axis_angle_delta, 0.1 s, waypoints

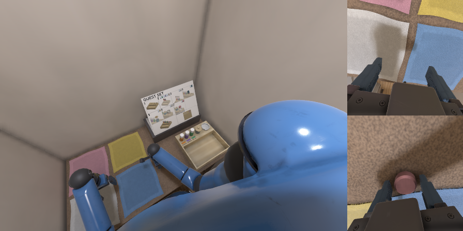R 398 -77 28, 0 0 -100, -100 -1 0, 60. L 377 237 147, 0 0 -100, 1 -100 0, 94. Base. Camera 97 -37 911, 55 -31 -78, -49 -87 0

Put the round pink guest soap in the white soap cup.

right position: 0.0 0.0 0.0; rotation: 0.74 -0.35 -0.58 0.4
left position: 0.0 0.0 0.0; rotation: -0.22 0.05 -0.98 0.5
base: 0.0 0.0 0.0
